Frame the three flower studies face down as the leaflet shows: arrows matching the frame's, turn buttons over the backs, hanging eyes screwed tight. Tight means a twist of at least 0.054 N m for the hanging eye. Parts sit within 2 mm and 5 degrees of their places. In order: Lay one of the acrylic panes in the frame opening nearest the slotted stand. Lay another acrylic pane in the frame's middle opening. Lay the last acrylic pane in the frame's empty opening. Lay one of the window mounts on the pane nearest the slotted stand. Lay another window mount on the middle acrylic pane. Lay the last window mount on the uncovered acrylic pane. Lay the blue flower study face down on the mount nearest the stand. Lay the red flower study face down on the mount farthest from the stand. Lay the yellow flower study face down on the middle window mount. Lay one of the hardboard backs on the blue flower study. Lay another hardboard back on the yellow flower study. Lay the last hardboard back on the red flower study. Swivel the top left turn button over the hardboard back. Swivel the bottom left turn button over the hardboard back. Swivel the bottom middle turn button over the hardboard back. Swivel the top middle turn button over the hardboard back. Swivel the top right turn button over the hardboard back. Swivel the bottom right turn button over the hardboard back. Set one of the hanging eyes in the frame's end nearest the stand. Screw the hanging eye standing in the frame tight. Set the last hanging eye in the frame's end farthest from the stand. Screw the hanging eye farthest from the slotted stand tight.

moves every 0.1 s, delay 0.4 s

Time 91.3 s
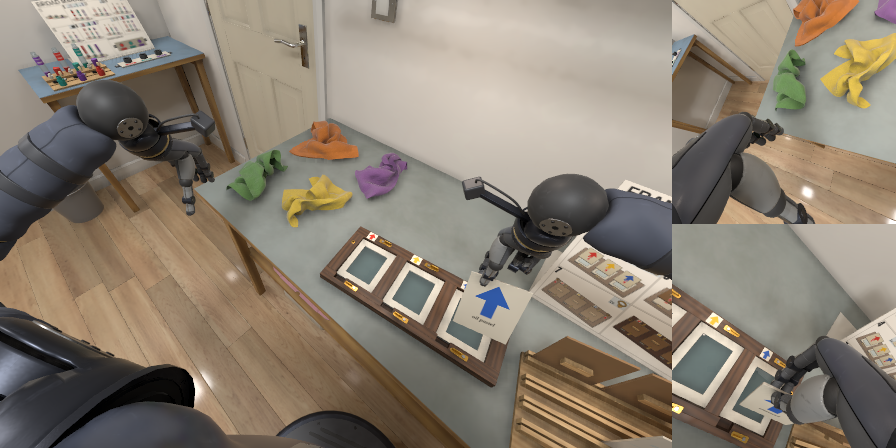C549 R570616317480594472558535574000t515540624i523552625m507553625r490543556l478542551e626557257 L431600358501599485506484401096t515512623i521394624m504394625r487393622l472396602e376577290

R490514495496502504500e497505504
R492514497e497505504
R494510499499501501500e498504503
R495506500e499502503
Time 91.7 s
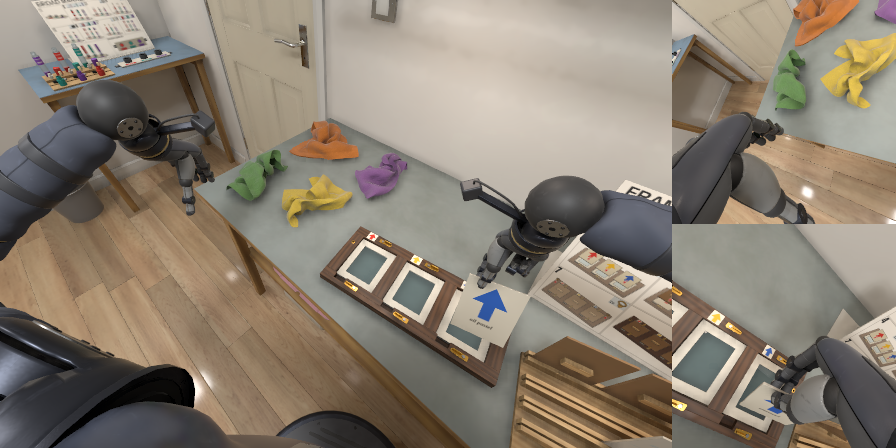C549 R569617316479593471558536573000t515540624i523552625m507553625r490543556l478542551e626558258 L431600358501599484506484401096t515512623i521394624m504394625r487393622l472396602e376577290

R496502502e498499504
R497500501501500501500e499502501
R500499499502501503500
R504501494503503505500
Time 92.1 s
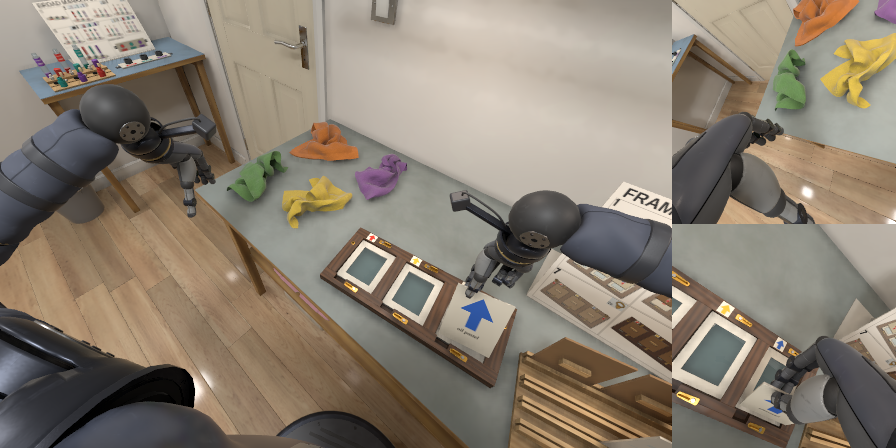C549 R566623314474591467558541570000t515540624i523552625m507553625r490543556l478542551e625561259 L431601358501599484506484401096t515512623i521394624m504394625r487393622l472396602e376578289

R506501491504503506500
R506502490504503505500
R504503494501502504500
R503503498498501504500t502510496i499495498m499496498
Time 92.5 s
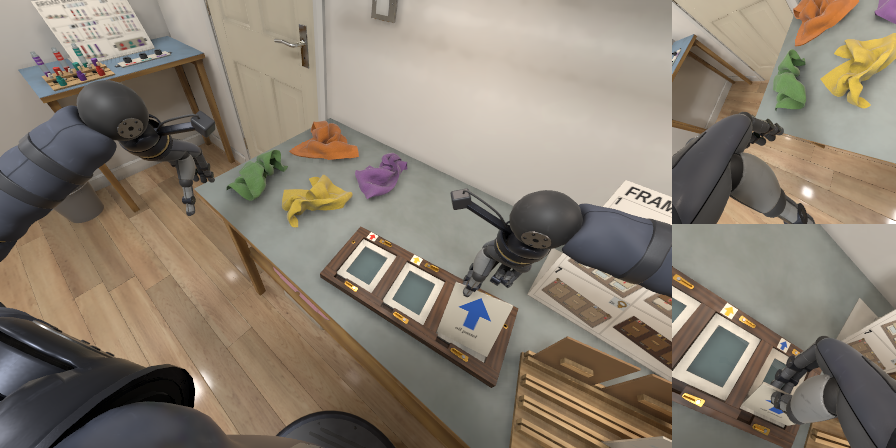C549 R565623314471591469558542570000t515540624i523552625m507553624r490543556l478542551e625561259 L431600358501599484506484401096t515512623i521394624m504394625r487393622l472396602e377577289

R505504503495500504500t501504499i500498499m500498499
R507506505493500504500t500499500i500501500m500501500
R506506506493500505500t500498500i500502500m500502500
R505506505494499504500t500497500i500503500m500503500
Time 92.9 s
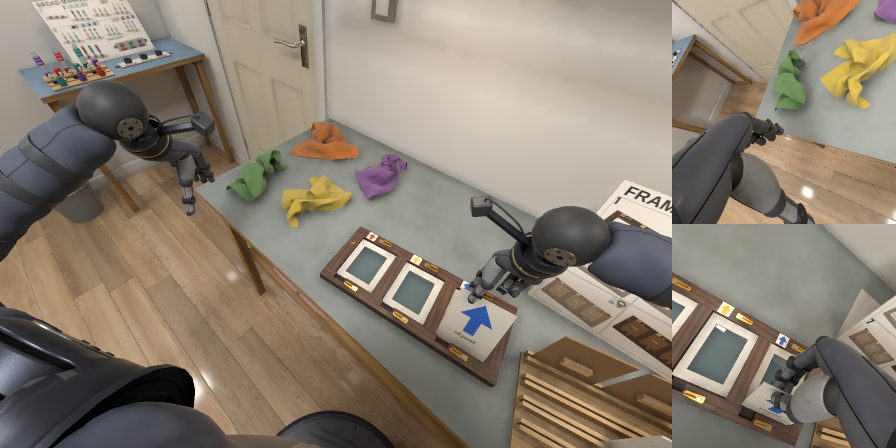C549 R566624312464589474558544569000t515539624i523552625m507553624r490543556l478542551e629562252 L431600358501599485506484401096t515512623i521394624m504394625r487393622l472396602e376577290

R503505505496493496500t500496500i500504500m500504500
R502506506499488490500t500496500i500505500m500504500r500499502l500499501
R504511509500491492500t500491500i500511500m500509500r501496503l501497503
R507517511t500497500i500505500m499504500r500498506l501498505
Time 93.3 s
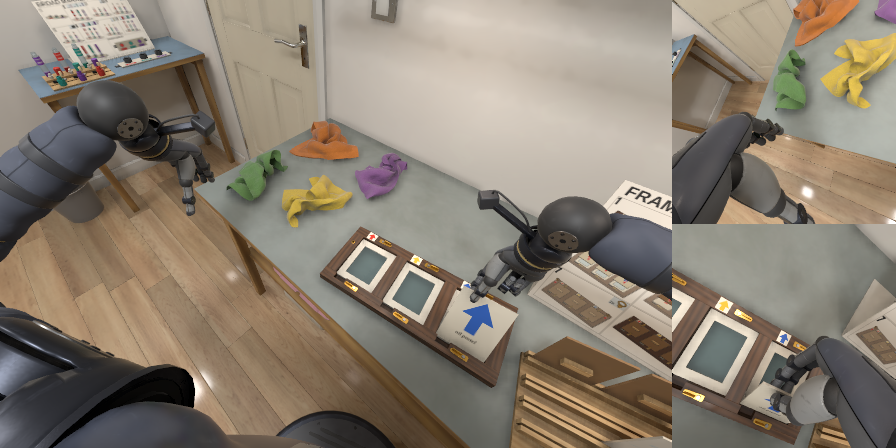C549 R569626313458584466554554565002t516537624i523554625m507555625r490543556l478542551e629564252 L431600358501599484506484401096t515512623i521394624m504394625r487393622l472396602e376577289

R509523511t500492500i500509500m499509500r500499504e496506505
R508525510501500499500r500500503l500500502
R506528509503500498500r500500502l500500502
R505528507504500497500r500500502
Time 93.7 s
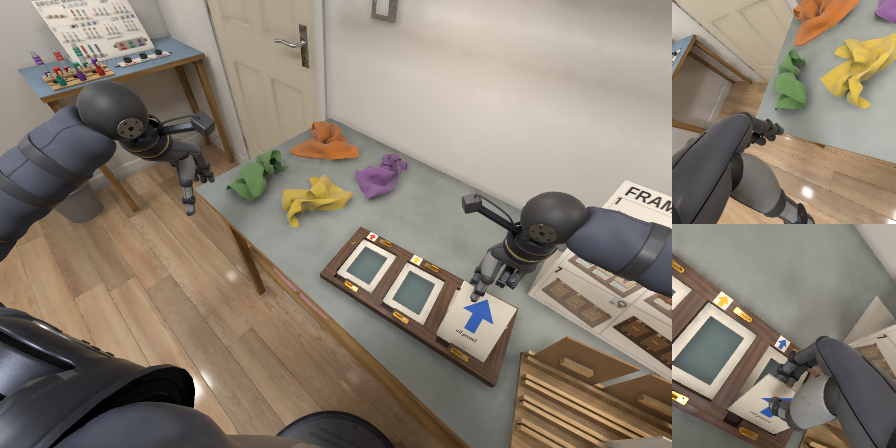C549 R570629316470586459551551570013t515533624i523560625m507560625r490541557l478540552e626564257 L431600358501599484506484401096t515512623i521394624m504394625r487393622l472396602e377577289

R506518508504500497500r500500502
R506506508504500498500r500500502l500500502
R507501508503500498500r500500502
R507501508t500502500i500497500m500497500r500500502l501500502
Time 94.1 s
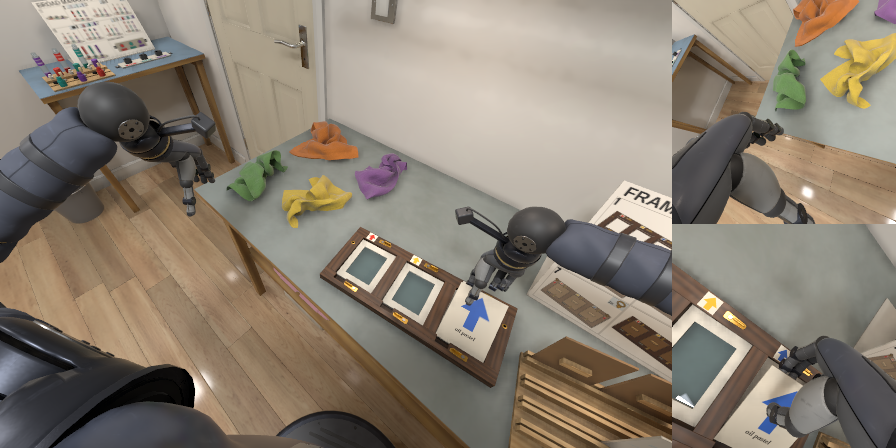C549 R574642321472587461552548571029t515525624i524569625m506569625r490540562l478539556e624568259 L431600358501599485506485401096t515512623i521394624m504394625r487393622l472396602e376577289

R504501506501500499500t500504500i500499500m500499500
R501502502t500503500i500498500m500498500
R497502496t500501500m500500501
R494501490t500505499i500496500m500497500r500500499l500500499
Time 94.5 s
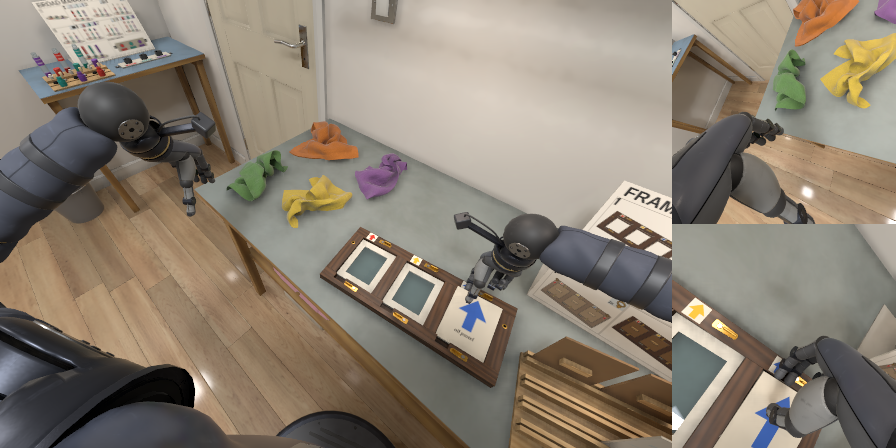C549 R577645324475590465553543573030t515525624i524569625m506569625r490540565l478539559e623570260 L431600358501599484506484401096t515512623i521394624m504394625r487393622l472396602e376577289

R495502478503500499500t499500500i501500500m500501500r500500501l500500501
R497504468505500497500t500505499i500498499m500498499r500500499l500500499e512499480
R498503476t500499500i500499500m500498500r500500501l500500501
Rt500503500i499497500r500500499l500500499
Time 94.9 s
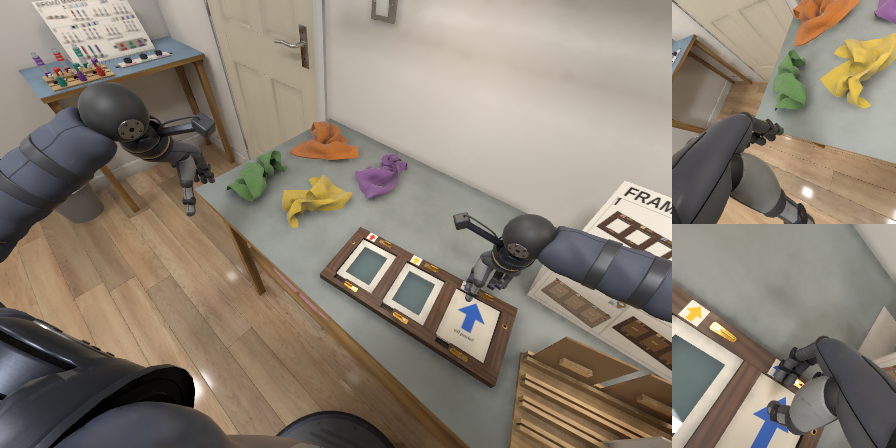C549 R577646324475590465553543573025t515528624i524567625m506568625r490540566l479539559e623571260 L431600358501599484506484401096t515512623i521394624m504394625r487393622l472396602e376577289

R500500500t501507498i499496499m500496499r500500497l500500498
Rt501512497i499493498m500494498l501500497
R501498499t500497501i501501501m500500501r500500501l500500501
R505490494t499492502r500500502
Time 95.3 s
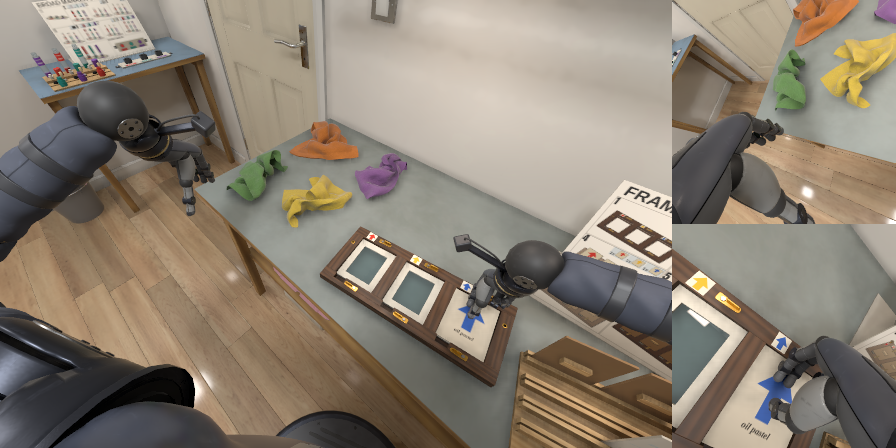C549 R575647315478593470554538575019t515531624i524565625m506565625r490540566l479539559e626571254 L431600358501599485506485401096t515512623i521394624m504394625r487393622l472396602e376577290

R509481488500496500500l500500502
R512474479501483501500i500502500r500500501
R514469472502470501500
R514467469502462502500
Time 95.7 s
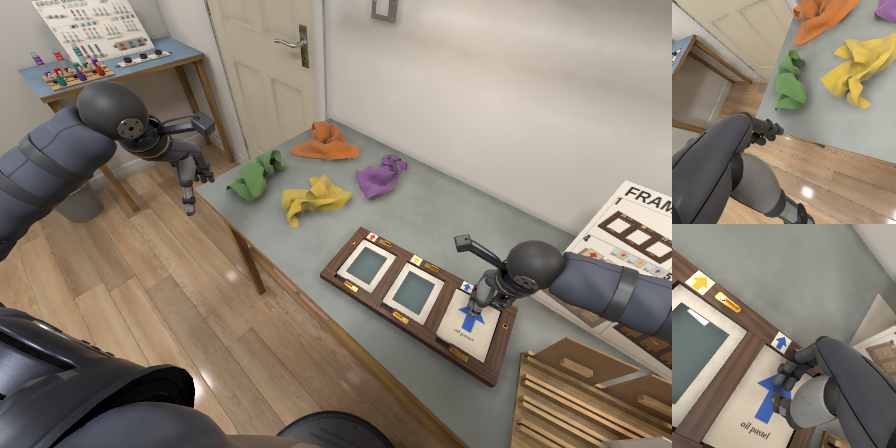C549 R576646314478593469554538575011t516536623i523561625m506562625r490540564l479539558e627570254 L431600358501599484506484401096t515512623i521394624m504394625r487393622l472396602e376577289

R514467468502458502500
R514469468502456502500e510481453
R515471468502455502500
R517475469502456503500
